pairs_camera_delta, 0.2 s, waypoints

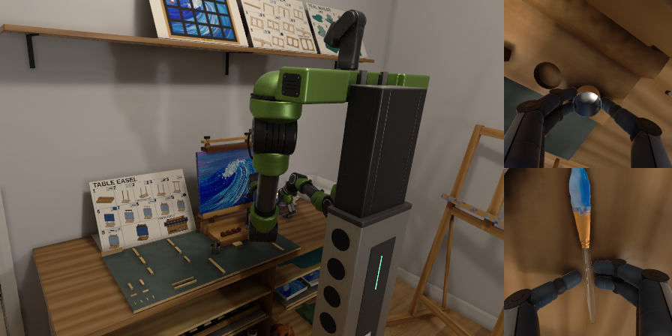R 169 259 1827, -6 95 30, 71 25 -65, 14, tips 0 -16 129, 12 15 130, -12 15 130. L 45 251 1606, -8 95 29, 46 -23 86, 31, tips 0 25 145, 12 -24 146, -12 -24 146. Base. Camera 773, 6 -95 -29

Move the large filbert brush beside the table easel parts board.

R: position x=+1 y=+2 z=+0 rotation rx=-0.2 ry=+0.0 rz=-0.2 grip=-8 thumb thumb_x=+0 thumb_y=+4 thumb_z=+0 index index_x=+0 index_y=-5 index_z=+0 middle middle_x=+0 middle_y=-5 middle_z=+0 | L: position x=+0 y=+1 z=+0 grip=-15 thumb thumb_x=+0 thumb_y=-11 thumb_z=-3 index index_x=+0 index_y=+8 index_z=-2 middle middle_x=+0 middle_y=+9 middle_z=-2 | base forward=+0 left=+0 turn_left=+0.0
